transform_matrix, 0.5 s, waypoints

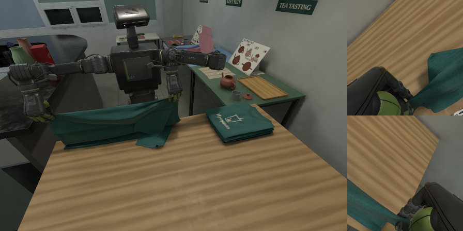R 347 -450 1027, -31 1 -95, 95 -1 -31, 0, tips 16 31 124, 21 46 124, 5 46 125, -13 47 122, -28 49 109. L 347 142 1027, -31 1 -95, -95 0 31, 1, tips 15 -35 125, 22 -52 126, 2 -50 126, -12 -47 121, -28 -49 109. Base. Camera 1055 -17 1488, -76 18 -63, 26 97 -3
right matrix: 0.011 0.950 -0.313 0.347 1.000 -0.009 0.007 -0.450 0.004 -0.313 -0.950 1.027; gripper: 0.000; thumb: 0.016 0.031 0.124; index: 0.021 0.046 0.124; middle: 0.005 0.046 0.125; ring: -0.013 0.047 0.122; little: -0.028 0.049 0.109
left matrix: -0.007 -0.951 -0.310 0.347 -1.000 0.004 0.008 0.142 -0.007 0.310 -0.951 1.027; gripper: 0.001; thumb: 0.015 -0.035 0.125; index: 0.022 -0.052 0.126; middle: 0.002 -0.050 0.126; ring: -0.012 -0.047 0.121; little: -0.028 -0.049 0.109
base: 0.000 0.000 0.000

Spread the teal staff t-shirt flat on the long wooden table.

right matrix: 0.010 0.940 -0.342 0.329 1.000 -0.007 0.010 -0.449 0.007 -0.342 -0.940 1.039; thumb: 0.019 0.062 0.110; index: 0.019 0.030 0.116; middle: 0.006 0.037 0.120; ring: -0.013 0.048 0.122; little: -0.027 0.049 0.109
left matrix: -0.004 -0.941 -0.340 0.327 -1.000 0.001 0.010 0.144 -0.009 0.340 -0.940 1.037; gripper: 0.000; thumb: 0.020 -0.074 0.106; index: 0.018 -0.031 0.116; middle: 0.005 -0.040 0.120; ring: -0.013 -0.047 0.122
